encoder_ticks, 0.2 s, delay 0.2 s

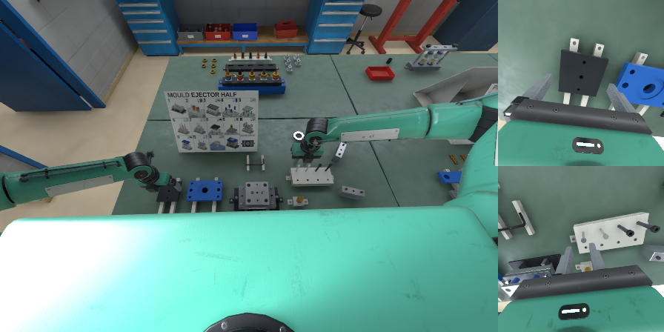R joints 85 49 -118 114 -107 63 -109, 476 -234 121, 0 1 -100, -1 -100 -1, 32. L joints 58 70 -99 118 60 -62 56, 396 358 61, 0 -1 -100, 0 -100 1, 110. Torso joints 827. Base. Head -2 61. Camera 121 -2 750, 48 -1 -88, -3 -100 0
3012,2600,710,3347,825,2762,813,32,2712,2844,918,3387,2729,1348,2689,110,827,0,0,2048,2030,2741

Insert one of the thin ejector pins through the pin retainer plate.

3013,2607,710,3336,829,2760,796,32,2712,2843,918,3387,2729,1348,2689,110,827,0,0,2048,2030,2741
